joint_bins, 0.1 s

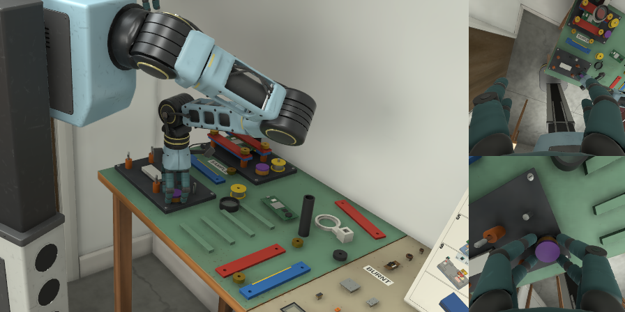R joints 51 48 -97 127 -134 78 41, 276 -132 31, 0 0 -100, -72 -70 0, 28, tips 19 -22 131, 19 22 131, -19 23 131, -19 -23 131. L joints 128 36 -97 104 -57 97 -22, 398 107 439, 0 0 -100, 0 -100 0, 112, tips 19 66 131, 19 -66 131, -19 -66 131, -19 66 131. Torso joints 756. Base. Camera -737 -825 759, 79 42 -45, 50 -86 8

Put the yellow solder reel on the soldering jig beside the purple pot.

133 131 131 134 135 132 123 74 128 128 128 128 128 128 128 128 128 128 128 128 128 128 128 128 128 128 128 255 128 128 128 128 128 128 128 128 128 128 128 128 128 128 128 128
